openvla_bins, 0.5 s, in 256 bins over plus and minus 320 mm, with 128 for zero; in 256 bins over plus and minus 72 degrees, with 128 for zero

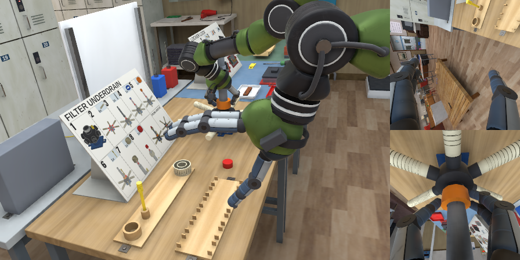R 107 -107 1228, 23 57 79, -94 -7 32, 49, tips 0 -33 145, 12 34 147, -12 32 147. L 18 54 497, -75 49 44, 62 74 24, 126, tips 0 75 145, 12 -74 147, -12 -74 147. Base. Camera 590, -10 -89 -45

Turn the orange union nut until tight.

129 128 129 119 47 87 119 128 126 128 128 129 128 128 130 128 128 128 128 128 128 128 255 128 128 128 128 128 128 128 128 128 128 128 128
